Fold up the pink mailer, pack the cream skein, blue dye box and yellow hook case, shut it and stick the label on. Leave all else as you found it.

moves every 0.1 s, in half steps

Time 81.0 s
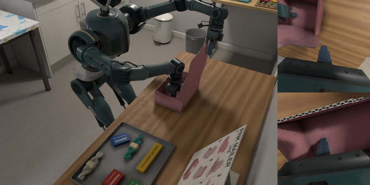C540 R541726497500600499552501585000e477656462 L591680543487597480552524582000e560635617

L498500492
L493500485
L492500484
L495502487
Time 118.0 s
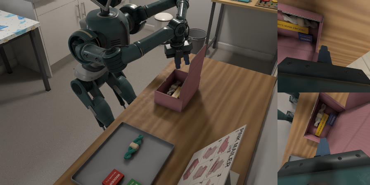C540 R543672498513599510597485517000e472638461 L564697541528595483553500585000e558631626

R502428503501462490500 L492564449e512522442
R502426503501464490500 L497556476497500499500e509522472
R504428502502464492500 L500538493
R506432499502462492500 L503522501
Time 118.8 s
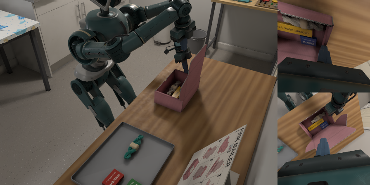C540 R549647496518596522572471564000e475630467 L563705536529594481553500585000e560634617

R557496470502462492500
R564504466502462492500
R562506467501466490500
R539506479500478493500
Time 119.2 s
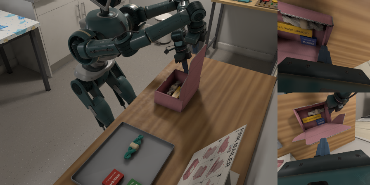C540 R561647490517594528551467579000e484630478 L563705536529594481553501585000e560634617

R516504492
hold
hold
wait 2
R504502495
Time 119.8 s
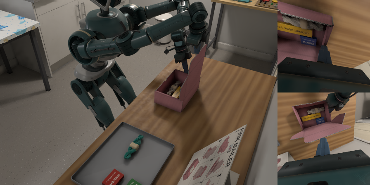C540 R561647490518594528550467580000e485629480 L563705536529594481553500585000e560634617

R504504495
hold
hold
hold
R504512500
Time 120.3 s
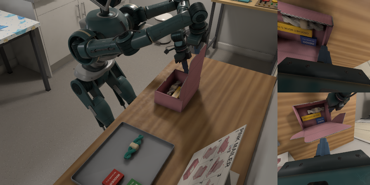C540 R562647489518594528550467580000e486630480 L563705536529594481553500584000e560634617

R504520500
R503526498
R500524500
R494518506
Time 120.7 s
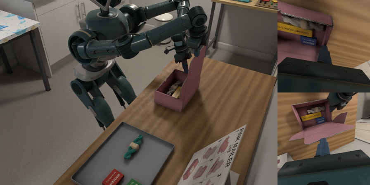C540 R562651490518594528550466580000e485632477 L563705536529594481553500584000e560634617

R486516511
R477520516
R472524519
R470532520497502499500
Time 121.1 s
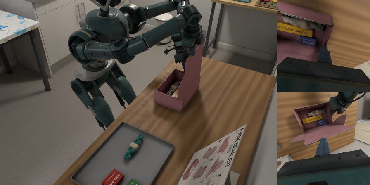C540 R556652493519594528550466580000e480634470 L563705536529594481554501584000e560634617

R468540521494504494500e457520451
R470552520489508486500
R474568515482512478500
R481576511480514475500
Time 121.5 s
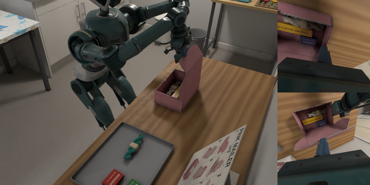C540 R549658498531593519550467580000e470638459 L563705536529594481554501584000e560634617

R485566509481514472500
R491560505483512471500
R500562500483512471500
R509562495483514471500
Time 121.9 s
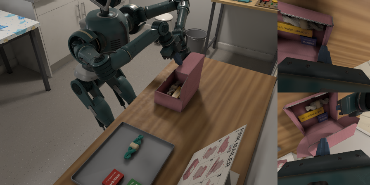C540 R546671499552585504550466580000e461643453 L563705536529594481554501584000e560634618

R517560490481514472500
R526556485480512470500
R529548483483512471500
R521532488489508481500
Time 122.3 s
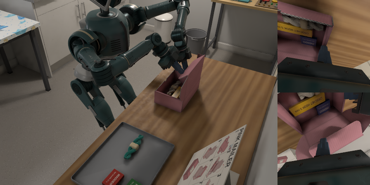C540 R550681497569571487550466580000e460649451 L563705536529594481554501584000e560634617

R509514495497502495500
R493490504507496512500
R481468511515490526500
R479452512520488533500
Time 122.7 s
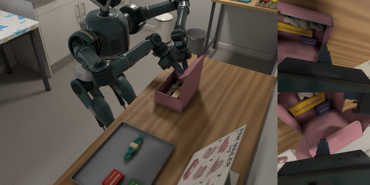C540 R549679498565575491550466580000e460647451 L563705536529594481554501584000e560634617

R483446510521486534500
R491442505520486533500
R497440495519486531500
R487448466514490527500
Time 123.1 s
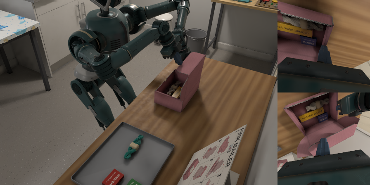C540 R546667499546589508550467580000e462641454 L563705536529594481554501584000e560634617

R473462435508492521500
R467486410506494517500
R466508401503496517500
R467518398503496517500
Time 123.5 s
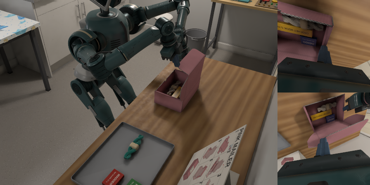C540 R539662482533593514551470581000e457641451 L563705536529594481554501584000e560634617

R470524399503496517500
R485540404504496519500
R503558416504494519500
R525576436504494519500
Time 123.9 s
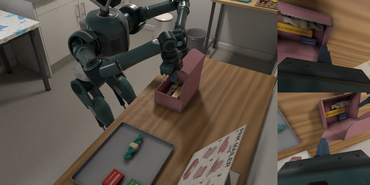C540 R535670462520596519551474582000e455645450 L563705536529594481554500584000e560634617

R537580457503496517500e544514518
R529556478e536508513
R512522493498500504500
R503504498
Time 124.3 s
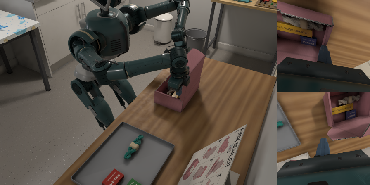C540 R539681456512597520552477582000e461648452 L563705536529594481554501584000e560634617

hold
R505502501
R510502508
R515502514
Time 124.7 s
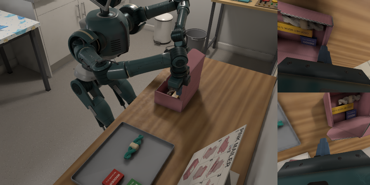C540 R540681457512597520552477583000e462647452 L563705536529594481554500584000e560634617

R516502516
R512502512
R505502509
R500502507
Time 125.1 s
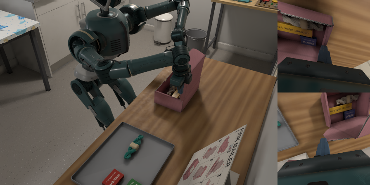C540 R542681459512597519552477582000e464647453 L563705536529594481554500584000e560634617

R495502510
R490502515
R485502521
R481502527
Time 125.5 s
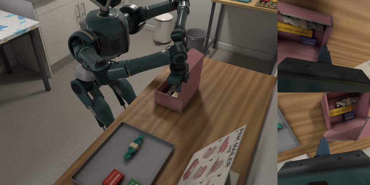C540 R539681462512597519552478582000e461648452 L563705536529594481553500585000e560634617

R481502535
R481504539
R485504549
R491504552
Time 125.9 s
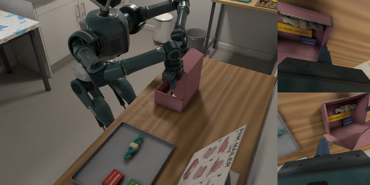C540 R534680469512597519552478583000e457648450 L563705536529594481553500585000e560634617

R501502556
R509502558
R518502557
R524502548
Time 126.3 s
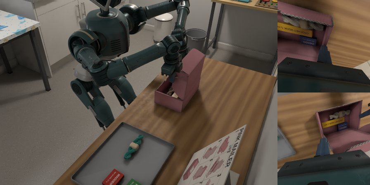C540 R535680481512597519552477583000e460648451 L563705536529594481553500585000e560634617

R521502532
R511502510
R493502485
R481502465
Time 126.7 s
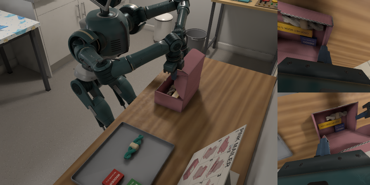C540 R537680484512597519552477583000e462648452 L563705536529594481553501585000e560634617

R480502451
R487502447
R497502444
R499504444
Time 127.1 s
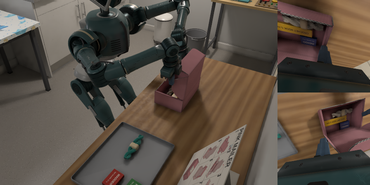C540 R534680473512597520552477582000e457649450 L563705536529594481553501585000e560634617

R502504464
hold
R502502496500500500500
hold
